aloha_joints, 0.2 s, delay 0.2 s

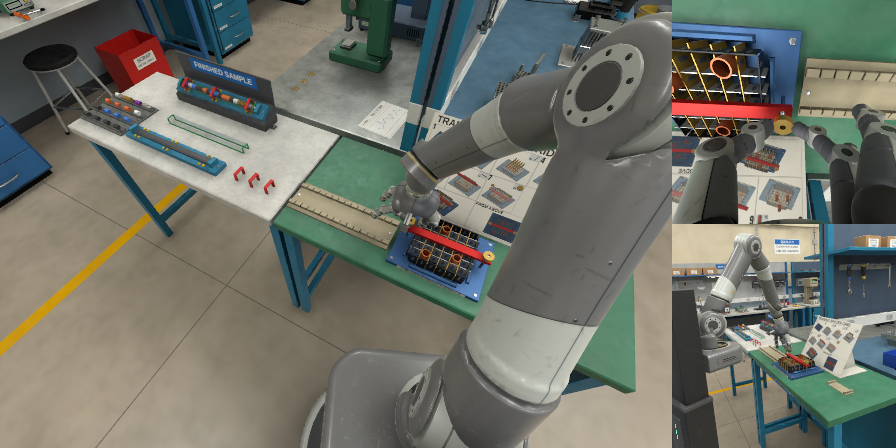R joints 23 27 30 124 -56 30 -30, 561 0 103, 24 -9 -97, 39 92 1, 23, tips 0 -26 176, 30 97 175, 0 21 177, -30 98 175. Torso joints 817. Base. Camera 13 164 816, 58 5 -81, 9 -100 0
[0.410, 0.468, 0.530, 2.163, -0.969, 0.529, -0.522, 0.15, 0.000, -0.026, 0.176, 0.030, 0.097, 0.175, 0.000, 0.021, 0.177, -0.030, 0.098, 0.175, 0.817, 0.000, 0.000, 0.000]

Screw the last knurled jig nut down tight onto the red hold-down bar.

[0.404, 0.473, 0.522, 2.164, -0.976, 0.522, -0.512, 0.05, 0.000, -0.019, 0.174, 0.030, 0.096, 0.175, 0.000, 0.011, 0.174, -0.030, 0.096, 0.176, 0.817, 0.000, 0.000, 0.000]
